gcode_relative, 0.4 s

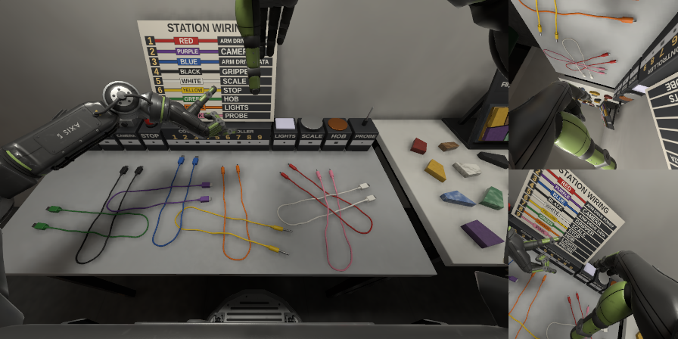R 427 1 1265, 0 0 -100, 100 0 0, 96, tips 15 -12 123, 21 106 124, 4 106 125, -13 107 122, -28 104 102. L 550 83 1091, 63 -78 4, 49 43 75, 72, tips 15 12 123, 15 -106 124, 7 -44 74, -10 -40 66, -22 -39 60. Base. Head 0 51. Camera 99 2 1413, 62 0 -78, 0 -100 0

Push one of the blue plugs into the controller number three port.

T2 G91 G1 X-23.4 Y-6.1 Z-108.6 A34.7 B-1.8 C-18.5 S72.0
